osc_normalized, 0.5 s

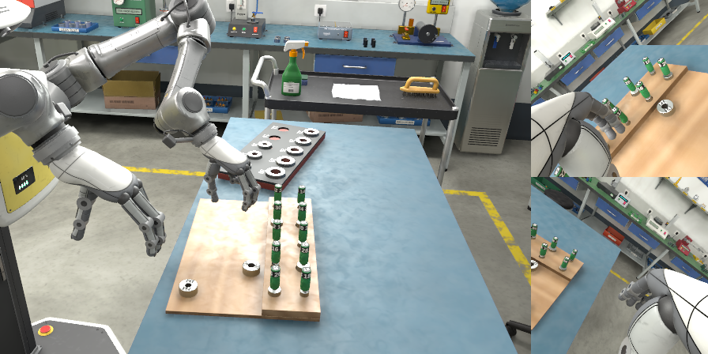R 494 -356 261, 0 0 -100, 100 0 0, 104, tips 9 -10 133, 25 112 135, 7 113 135, -11 113 131. L 583 32 112, 4 0 -100, -98 19 -4, 63, tips 12 -11 134, 26 -90 136, 7 -91 136, -11 -44 71. Base. Camera 795 -954 694, -12 88 -46, 99 15 3

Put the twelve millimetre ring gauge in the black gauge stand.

[0.000, 0.000, 0.000, 0.000, 0.000, 0.000, -1.00, 0.000, 0.000, 0.000, 0.000, 0.000, 0.000, 0.000, 0.000, 0.000, 0.000, 0.000, 0.000, -0.148, -0.706, -0.050, 0.012, 0.009, -0.329, -0.23, 0.000, 0.000, 0.000, 0.000, 0.000, 0.000, 0.000, 0.000, 0.000, 0.000, 0.000, 0.000, 0.000, 0.000, 0.000]
